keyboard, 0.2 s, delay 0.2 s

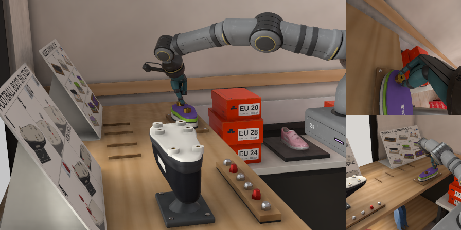R 12 336 1583, 0 100 2, 45 -2 89, 0, tips -4 31 102, 15 47 106, 5 38 53. Base. Camera 396, -1 23 97, 100 3 0

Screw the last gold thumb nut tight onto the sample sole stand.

> z3 thumb 1 -3 0 index 0 4 -1
